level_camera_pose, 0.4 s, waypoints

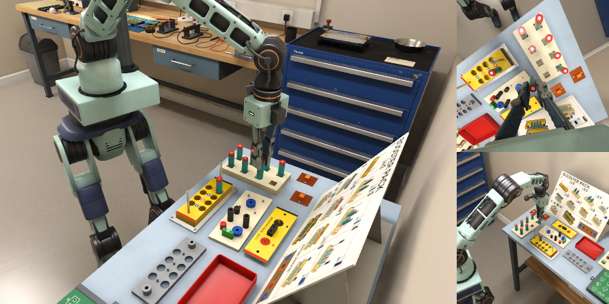R 101 519 734, 1 100 0, 76 -1 65, 17. Base. Camera 1488, 1 56 83, 100 -3 0
R525630434501600500576499565017 B500500500

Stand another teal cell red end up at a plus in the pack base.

R504623422501600500576499565009
